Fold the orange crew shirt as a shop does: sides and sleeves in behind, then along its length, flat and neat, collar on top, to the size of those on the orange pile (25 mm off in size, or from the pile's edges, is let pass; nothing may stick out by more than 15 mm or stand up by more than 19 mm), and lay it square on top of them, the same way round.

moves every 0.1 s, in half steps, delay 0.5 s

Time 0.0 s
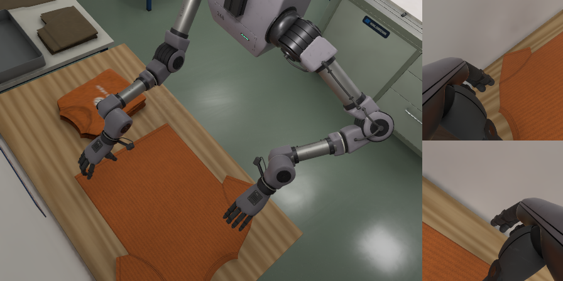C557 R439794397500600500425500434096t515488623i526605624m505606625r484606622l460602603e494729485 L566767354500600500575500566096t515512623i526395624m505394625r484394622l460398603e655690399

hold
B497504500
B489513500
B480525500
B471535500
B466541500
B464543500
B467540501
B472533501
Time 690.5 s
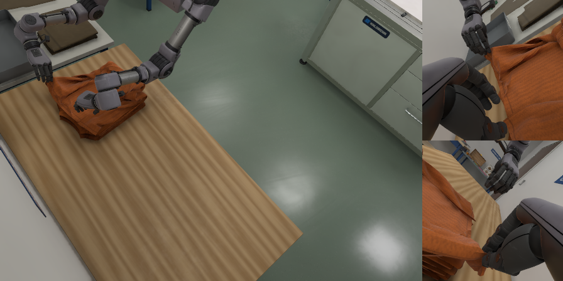C557 R361804507515589457562458434000t514538625i521551626m505551626r489547622l472549609e395771596 L416796465486599506582515445026t515474624i522432625m505433625r487432622l468432609e484767511

hold
hold
R500500500
hold
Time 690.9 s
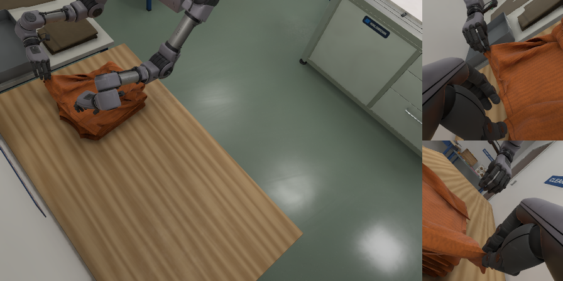C557 R359804509514587452558454433000t514538625i521551626m505551626r489547622l472549609e394772602 L416797465486599506582515445026t515474624i522432625m505433625r487432622l468432609e484767511

hold
R496502504498500498500
R492506508498502496500
R488508512496504494500
R486510512496504492500
R486510512496504492500
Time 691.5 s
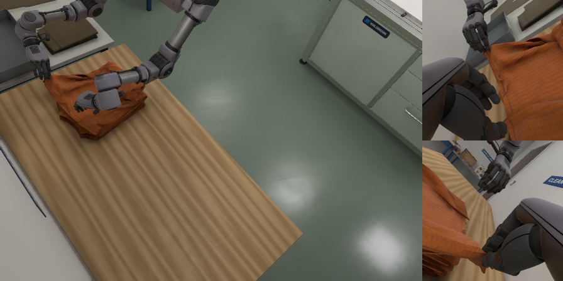C557 R359804509514587452558454433000t514538625i521551626m505551626r489547622l472549609e394772602 L416796465486599505582515445026t515474624i522432625m505433625r487432622l468432609e484767511

R486508512494504494500
R488510512494504494500
R490508510496504496500
hold
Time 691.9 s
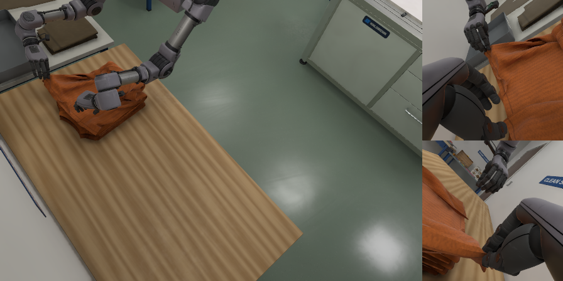C557 R357805511516585450555450433000t514538625i521551626m505551626r489547622l472549609e392771603 L416796465486599505582515445026t515474624i522432625m505433625r487432622l468432609e484767511

hold
R500500500
hold
hold
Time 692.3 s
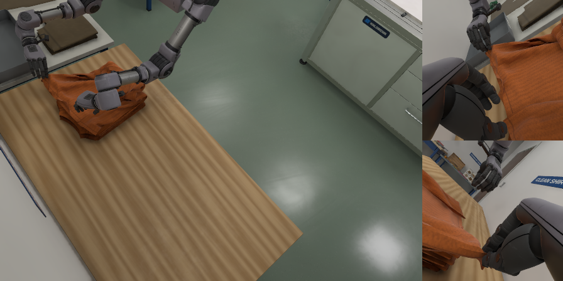C557 R354807514519582446550445434000t514538625i521551626m505551626r489547622l472549609e390770607 L416797465486599506582515445026t515474624i522432625m505433625r487432622l468432609e484767511

hold
R502506496508496502500 L502500500
R502512492514494504500 L502500498
R502514488514494506500 L502500496
R502514488516492506500 L504500496
R504514490516492506500 L504500498
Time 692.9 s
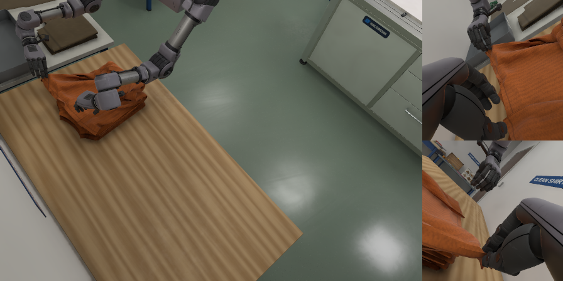C557 R354807514519582446550445434000t514538625i521551626m505551626r489547622l472549609e390770607 L416796465486599505582515445026t515474624i522432625m505433625r487432622l468432609e484767511

R502512488516492508500 L504500496
R504514490516494506500 L504500496
R504512490516494506500 L504500496
R510504484518492508500 L504500498
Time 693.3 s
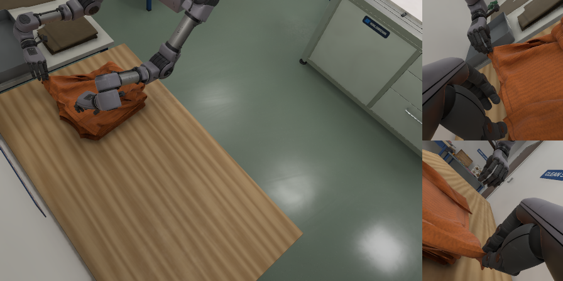C557 R354810512518588456556454431000t514538625i521551626m505551626r489547622l472549609e390769600 L417797464486599506582515445026t515474624i522432625m505433625r487432622l468432609e485767511

R516494478520492510500 L506498496
R520490474520494512500 L506498496
R522492476518494512500 L506500496
R520492478518492510500 L506502496
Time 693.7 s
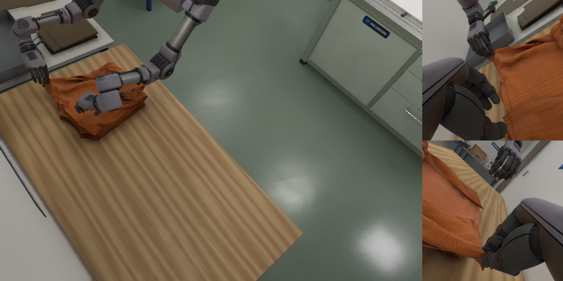C557 R355814511516593468561465429000t514538625i521551626m505551626r489547622l472549609e391768592 L418797464486599505582515445026t515474624i522432625m505433625r487432622l468432609e486767510

R520490476520492510500 L504500496
R520492474520494510500 L504500494
R520494476518494510500 L506500494
R522496476516494512500 L506500496
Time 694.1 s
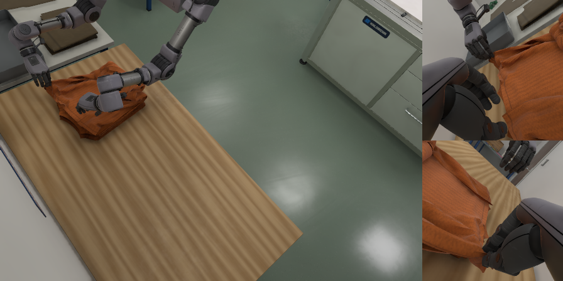C557 R359813506510598482567480428000t514538625i521551626m505551626r489547622l472549609e395766583 L419796463486599505582515445026t515474624i522432625m505433625r487432622l468432609e487768509

R524498476514496512500 L506500496
R526500476512496512500 L506500496
R526502476512496512500 L506500496
R524502476512496512500 L506500496
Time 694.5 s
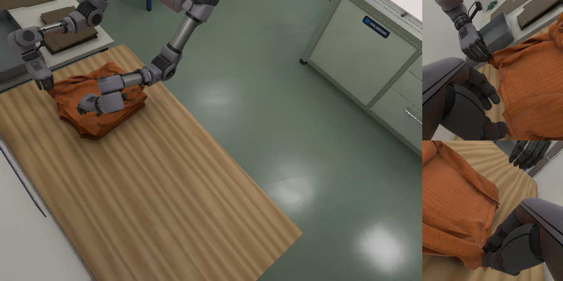C557 R363811501504600497572495430000t514538625i521551626m505551626r489547622l472549609e399762572 L420796462486599505582515445026t515474624i522432625m505433625r487432622l468432609e487768508

R524500476512496512500 L506500496
R524500476510496512500 L504500496
R524502476510498510500 L504500496
R520506480506498506500 L504500496
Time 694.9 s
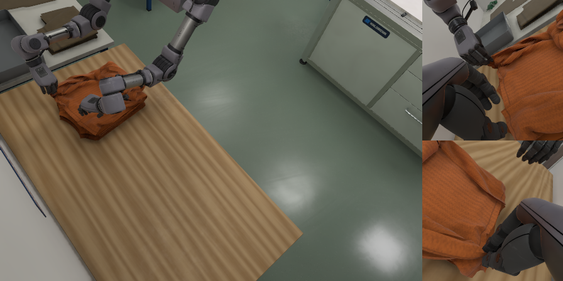C557 R368811497495600507574508433000t514538625i521551626m505551626r489547622l472549609e405760564 L421796461486599505582515445026t515474624i522432625m505433625r487432622l468432609e488768508

R516508486 L504500496
R516512488 L504500498
R518514486 L504500498
R520514484 L504500496
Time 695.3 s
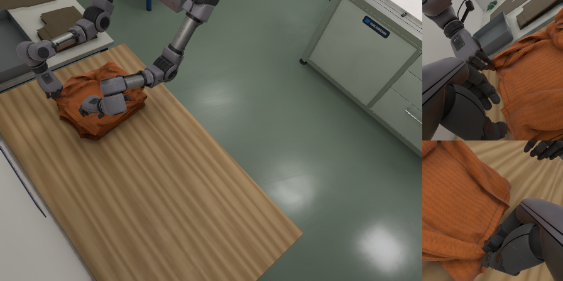C557 R372811492487598514574519436000t514538625i521551626m505551626r489547622l472549609e409757559 L422796460486599506582515445026t515474624i522432625m505433625r487432622l468432609e489768507

R520512484 L504500496
R518512488
R514510490 L502500498
hold
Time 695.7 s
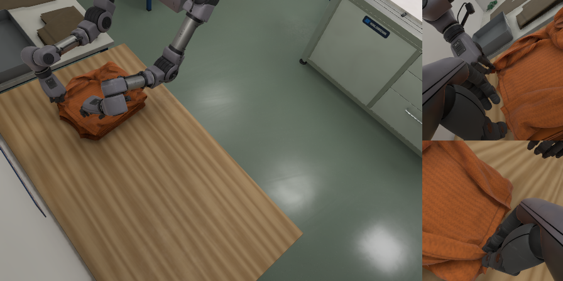C557 R376814489485598515574521437000t514538625i521551626m505551626r489547622l472549609e412754555 L423796459486599505582515445026t515474624i522432625m505433625r487432622l468432609e490768506

hold
R500502500
R500502500
hold
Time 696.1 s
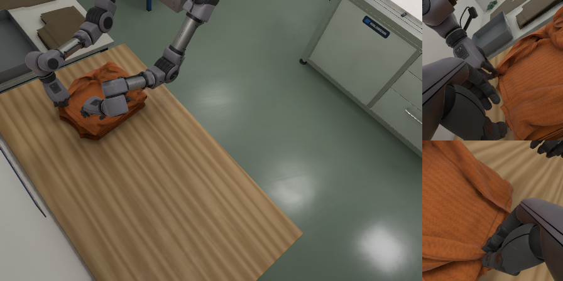C557 R380816486485598515574521436000t514538625i521551626m505551626r489547622l472549609e414753554 L424796459486599506582515445026t515474624i522432625m505433625r487432622l468432609e491768506

hold
hold
R510496492
R522494484
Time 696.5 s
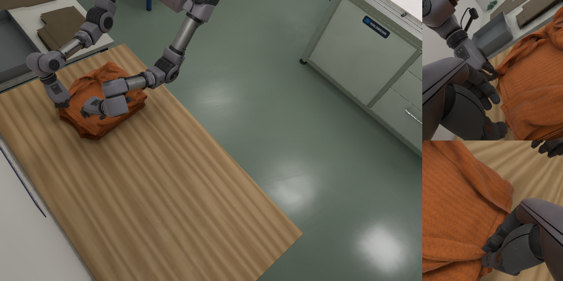C557 R380817485485598515574521436000t514538625i521551626m505551626r489547622l472549609e414753554 L424796459486599506582515445026t515474624i522432625m505433625r487432622l468432609e491768506

R528492478498500498500
R526492480
R520496484498500498500
R520502488
R524504488498500498500
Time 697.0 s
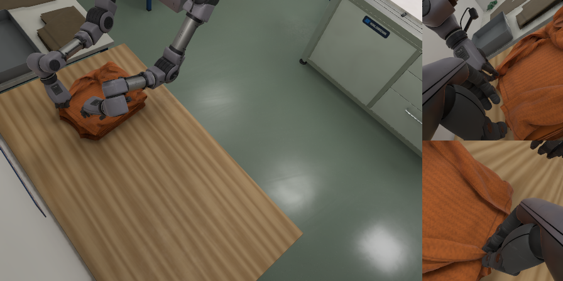C557 R382816484485598515574521436000t514538625i521551626m505551626r489547622l472549609e415752553 L424796459486599505582515445026t515474624i522432625m505433625r487432622l468432609e491768506

R524506488498500496500
R522506488
R518504490498500498500
R512502492
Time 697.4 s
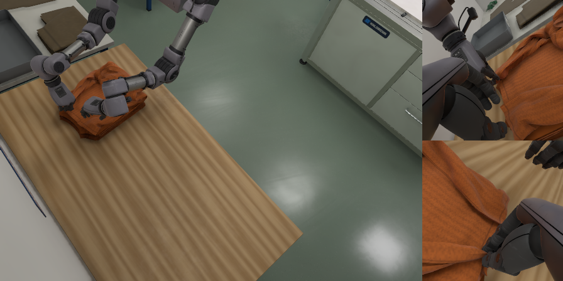C557 R387815480487598514575519436000t514538625i521551626m505551626r489547622l472549609e418751551 L424796459486599505582515445026t515474624i522432625m505433625r487432622l468432609e491768506

hold
R500500500
hold
hold
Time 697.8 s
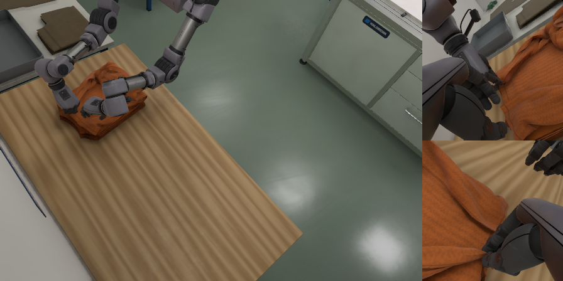C557 R392816478489599513575517436000t514538625i521551626m505551626r489547622l472549609e419751550 L424796459486599505582515445026t515474624i522432625m505433625r487432622l468432609e491768506

R496504502
R490508506
R486510508
R486512508498500502500
R484512508
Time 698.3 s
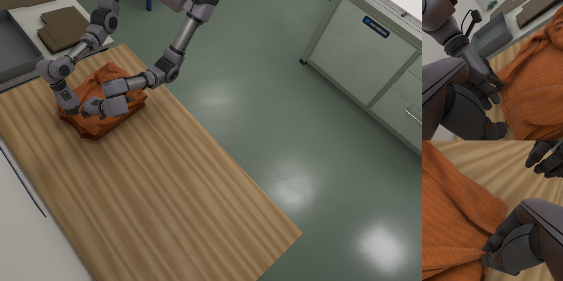C557 R393817477489599512575516436000t514538625i521551626m505551626r489547622l472549609e420751550 L424796459486599505582515445026t515474624i522432625m505433625r487432622l468432609e491768506

R484512510
R486512508
R488510506498500500500
hold
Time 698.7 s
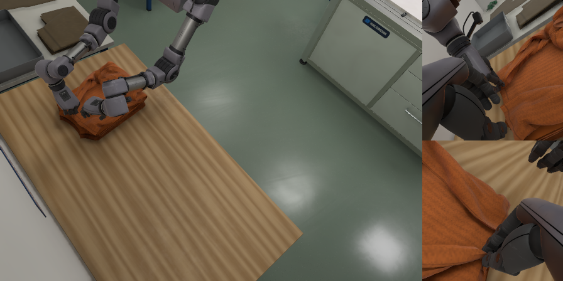C557 R390819479489599512575516436000t514538625i521551626m505550626r489547622l472549609e418751551 L424796459486599505582515445026t515474624i522432625m505433625r487432622l468432609e491768506

hold
hold
hold
R502500500t505529487i499484493m500493496r500502500l500501501
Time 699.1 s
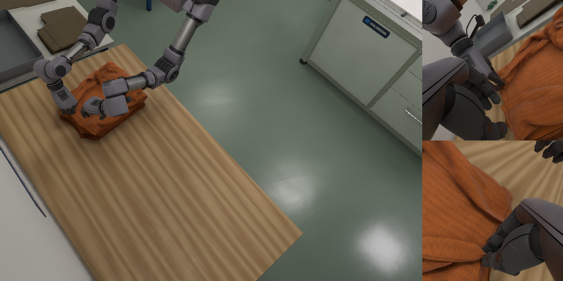C557 R387821480488599511575516436000t514538625i521551626m505550626r489547622l472549609e416752552 L424796459486599505582515445026t515474624i522432625m505433625r487432622l468432609e491768506

R506500498t503513494i500499499m500503498r499508500l499507501
R506498494t502495499i501511500m500513500r498518500l497515501
R506498494t501487499i501514500m500516500r499515500l496519501
R506498494t501484501i502518500m500514501r499508499l498511500
R506500496t500490500i501509499m500506500r499506500l499505499
Rt500497500i500502499l500502499
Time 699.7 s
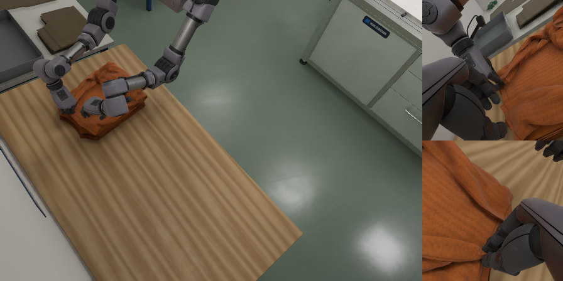C557 R387821480488599511575516436000t514538625i521551626m505551626r489548622l471550609e417752552 L424796459486599505582515445026t515474624i522432625m505433625r487432622l468432609e491768506

R502496498
R500488498498500498500
R502478500496500496500
R500474500496500496500
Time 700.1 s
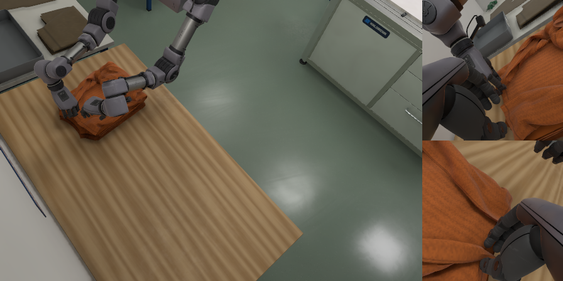C557 R389821479488599511575516436026t515527624i522568626m505567625r488563621l468567610e417751551 L424796459486599505582515445026t515474624i522432625m505433625r487432622l468432609e491768506

R500474502496500494500
R496474512496500494500
R492478526494502494500
R488478536494502494500
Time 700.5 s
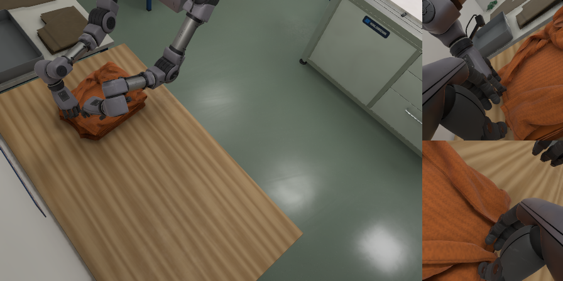C557 R389819479489599510575514435027t515526624i522567625m505568625r487567622l467568609e418752552 L424796459486599505582515445026t515474624i522432625m505433625r487432622l468432609e491768506

R485474542492502492500
R483468546492504492500
R485468550492504492500
R485468552492502490500
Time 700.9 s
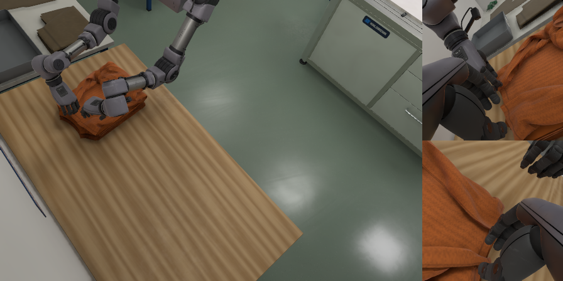C557 R389814480492599507575510435026t515526624i522567625m505568625r487567622l467569609e418755554 L424796458486599505582515445026t515474624i522432625m505433625r487432622l468432609e491768506

R483468550490502490500
R481468548490502492500
R485472544492502492500
R486476538494502492500
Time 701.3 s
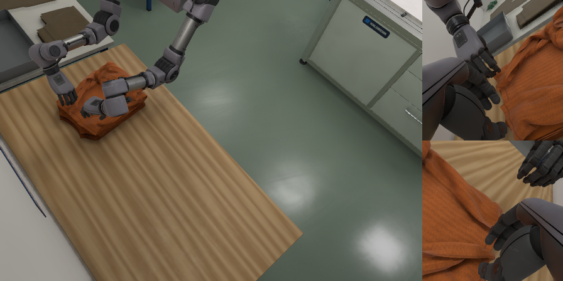C557 R386808488497600500574502433026t515526624i522567625m505568625r487567622l467569609e419763562 L424796459486599506582515445026t515474624i522432625m505433625r487432622l468432609e491768506

R490480532496502492500
R494488518
hold
R500500500500500500500
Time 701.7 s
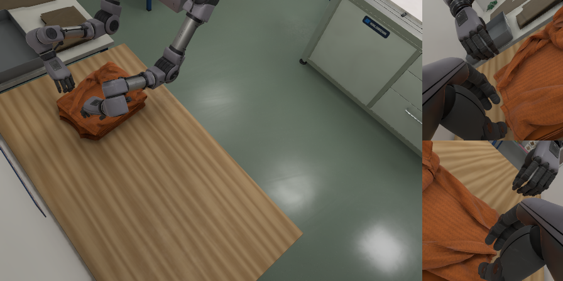C557 R382800500504600492573492432026t515526624i522567625m505568625r487567622l467569609e416770574 L424796459486599506582515445026t515474624i522432625m505433625r487432622l468432609e491768506

hold
R500502500
R498500498t500498500i500502500m500502500r500503500l500502500 Lt500502500i500498500m500498500r500498499l499498500
R488496498498500498500t500495500i500505500m500505500r500505500l499505500 L502496502502500502500t500505500i500495500m500495500r500495499l499495500
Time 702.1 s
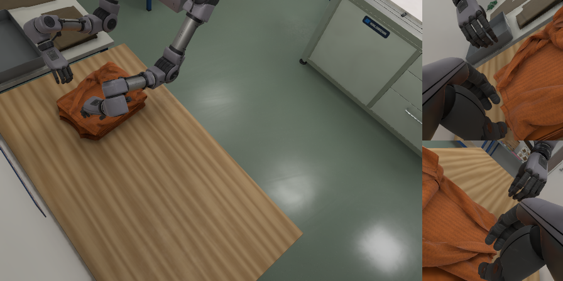C557 R381796505507599489572487431026t515526624i522567625m505568625r487567622l467569609e413772579 L424796459486599506582515445026t515474624i522432625m505433625r487432622l468432609e491768506

R478494500496500496500 L504494504
R470492500496500496500 L506492506502500504500r500497500
R466492498494500496500r500501500 L506492508504500504500
R470492498494500494500 L506492506504500504500
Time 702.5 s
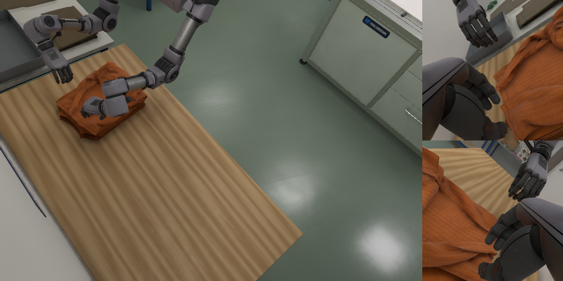C557 R381796505507599489572487431026t515526624i522567625m505568625r487567622l467569609e413772579 L424796459486599505582515445026t515474624i522432625m505433625r487432622l468432609e491768506

R474492498 L504494504
R486496500498502498500 L502496502502500502500
R496500500
L502500500
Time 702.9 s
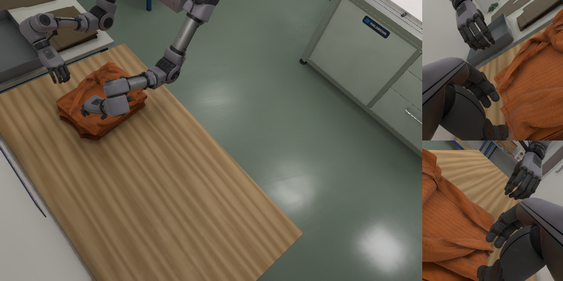C557 R376795505510599486571484432036t515521624i523572625m505572625r487572622l466573609e406770580 L425795460484598507582518445036t515479624i523428625m505428625r487427621l467427609e493769506

hold
B499500500
B492500500
B480500500
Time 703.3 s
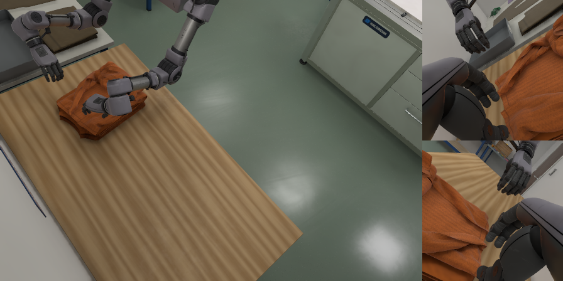C557 R372794505512598484570480432036t515521624i523572625m505573625r487572622l466573609e402769581 L425794460482598509581520446036t515479624i523428625m505428625r487427621l467427609e494769506

B466500500
B455500500
B445500500
B441500500
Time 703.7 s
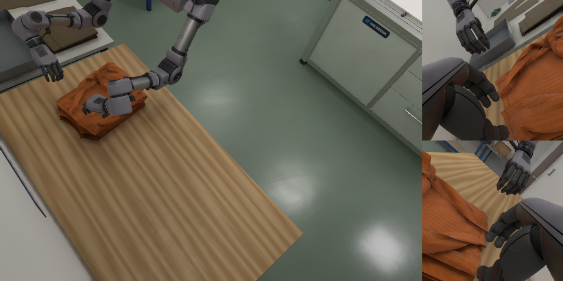C557 R372794505512598484570480432036t515521624i523572625m505573625r487572622l466573609e403769582 L426794461482598509581520446036t515479624i523428625m505428625r487427621l467427609e495769506

B439500500
B443500500
B448500500
B457500500
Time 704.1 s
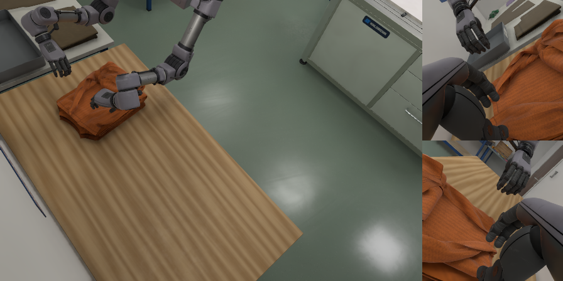C557 R380794515512598484570480432036t515521624i523572625m505573625r487572622l466573609e410769592 L434794470482598509581520446036t515479624i523428625m505428625r487427621l467427609e503769516

B469500500
B483500500
hold
hold
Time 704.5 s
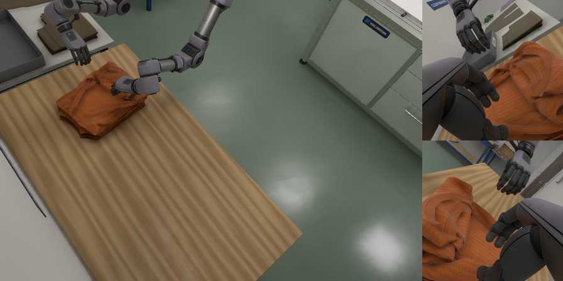C557 R399794538512598484570480432036t515521624i523572625m505573625r487572622l466573609e430769616 L452794493482598509581520446036t515479624i523428625m505428625r487427621l467427609e523769540

hold
hold
hold
hold
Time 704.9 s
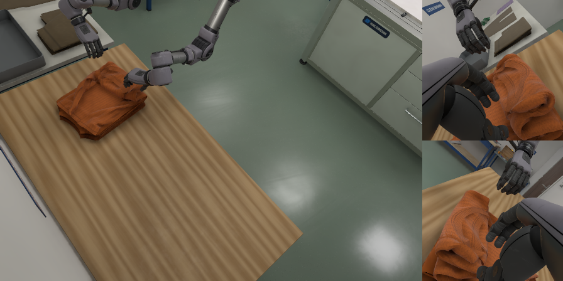C557 R406794547512598484570480432036t515521624i523572625m505573625r487572622l466573609e436769623 L460794503482598509581520446036t515479624i523428625m505428625r487427621l467427609e529769548

hold
R510510498 L496510512500498498500
R520522496502500498500 L492520526500496496500
R524526496 L490524532502496496500
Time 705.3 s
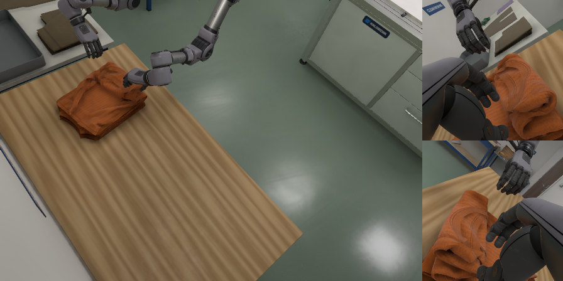C557 R406794546512598484570480432036t515521624i523572625m505573625r487572622l466573609e436769623 L459794502482598509581520446036t515479624i523428625m505428625r487427621l467427609e528769547

R524526494502498498500 L488522530502496496500
R524524492502498498500 L490520528500496496500
R522524494502500498500 L490522528500496496500
R514524498 L494522520
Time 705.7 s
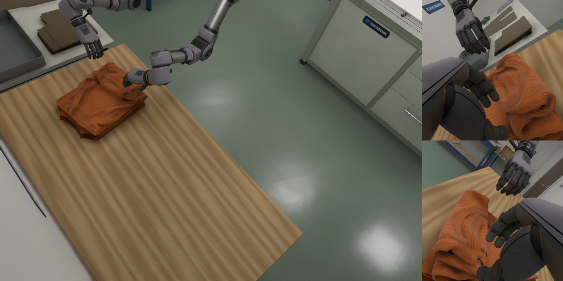C557 R408796546513598484570480432036t515521624i523572625m505573625r487572622l466573609e438770623 L459796505483598509583519447036t515479624i523428625m505428625r487427621l467427609e527770550

R506522498 L498520508
R502522498 L498522500
R502524500 L498526502
R502524500 L500524504
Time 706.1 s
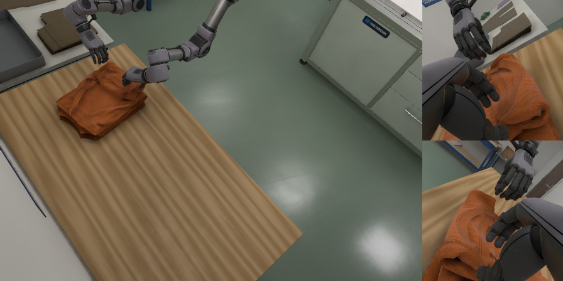C557 R413802545515598486570480432036t515521624i523572625m505573625r487572622l466573609e442771621 L457801511486599509585517450036t515479624i523428625m505428625r487427621l467427609e525773557

R502520500 L500520502
R500512500 L500510500
hold
hold
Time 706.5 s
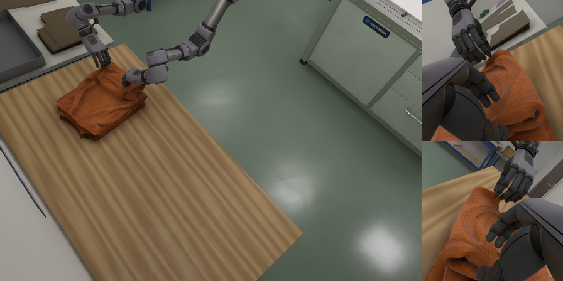C557 R414806544515598486570480432036t515521624i523572625m505573625r487572622l466573609e443772622 L456805512486599509585517450036t515479624i523428625m505428625r487427621l467427609e525773559

hold
hold
hold
R500500498
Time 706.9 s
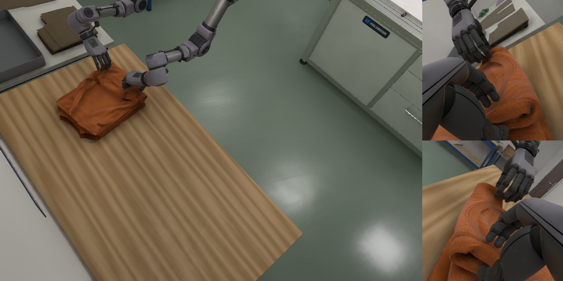C557 R414810544515598486570480432036t515521624i523572625m505573625r487572622l466573609e444772622 L456808513486599509585517450036t515479624i523428625m505428625r487427621l467427609e525774559

hold
R500498498
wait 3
R500502500t500503500i500497500m500497500r500496500l501497500 L500502500t500496500i500503500m500504500r500503500l501504500
Rt500505500i500496500m500495500r500495500l501495500 L498502500t500494500i500504500m500505500r500504500l501505500
R500502500i500496500m500495500r500495500 L498502500i500504500m500505500r500504500l501505500
R500502500t500504500i500496500m500495500r500495500l501495500 L498502500t500495500i500504500m500505500r500504500l501505500
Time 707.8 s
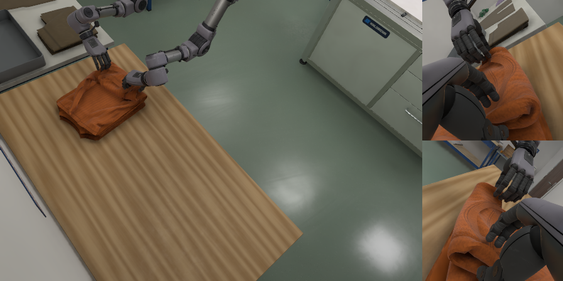C557 R414810544515598486570480432036t515521624i523572625m505573625r487572622l466573609e444772622 L456808513486599509585517450036t515479624i523428625m505428625r487427621l467427609e525774559

R500502500t500503500i500496500m500495500r500495500l501495500 L500502500t500496500i500504500m500505500r500504500l501504500
Rt500503500i500496500m500495500r500495500l501495500 Lt500496500i500504500m500505500r500504500l501504500
Rt500504500i500496500m500495500r500495500l501495500 Lt500496500i500504500m500505500r500504500l501504500
Rt500504500i500496500m500495500r500495500l501495500 Lt500496500i500504500m500505500r500504500l501504500
Rt500504500i500496500m500495500r500495500l501495500 Lt500496500i500504500m500505500r500504500l501504500
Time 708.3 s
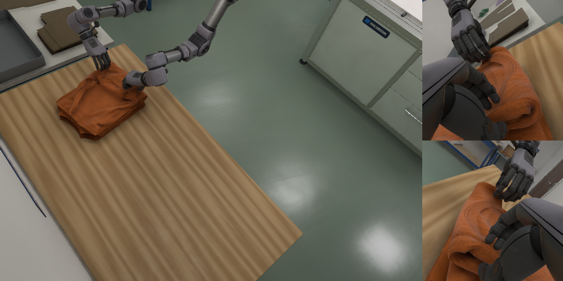C557 R414810544515598486570480432026t515526624i522568625m505567625r487567622l468568609e444772622 L456809513486599509585517450025t515473624i522432625m505433625r487432621l468433609e525773559

Rt500504500i500496500m500495500r500494500l501494500 Lt500496500i500504500m500505500r500504500l501504500
Rt500504500i500496500m500495500r500494500l501494500 Lt500496500i500504500m500505500r500504500l501504500
Rt500504500i500495500m500495500r501494500l501494500 Lt500496500i500505500m500506500r500504500l501504500
Rt500504500i500495500m500495500r501494500l501494500 Lt500496500i500505500m500506500r500504500l501504500
